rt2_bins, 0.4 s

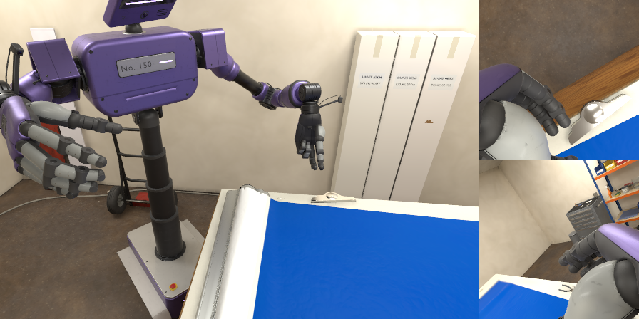R 796 -379 1519, 45 81 -38, 88 -46 6, 168, tips 26 -19 216, 37 182 218, 7 183 219, -22 184 213, -49 181 180. L 682 550 1069, 67 -48 -56, 41 -39 82, 52, tips 26 -43 217, 41 -121 219, 11 -121 219, -17 -70 116, -37 -68 105. Camera 1471 -507 1840, -69 51 -51, 60 80 -1

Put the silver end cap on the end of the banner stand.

0 128 128 128 128 128 128 0 128 128 128 128 128 128 128 128 128 128 128 128 128 128 128 131 134 101 119 138 136 175 128 128 128 128 128 128 128 128 128 128 128 128 128 128 128
